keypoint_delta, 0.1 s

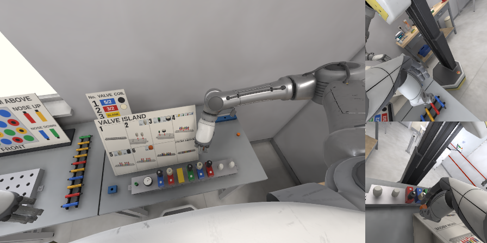R 98 620 298, 0 100 1, -36 1 -93, 10, tips 16 35 134, 26 61 135, 6 62 135, -10 44 65. L -492 550 39, 0 100 0, -98 0 18, 45, tips 14 -20 134, 26 -81 136, 6 -81 135, -11 -44 71. Base. Head -11 54. Camera 752, 0 81 58, 100 0 0

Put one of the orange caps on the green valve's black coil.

R464494473496499489503499507t500508498i499495498m500496498r500501498 L500500500t500501500i500500500m500499500r500500500 B500500500 E500500
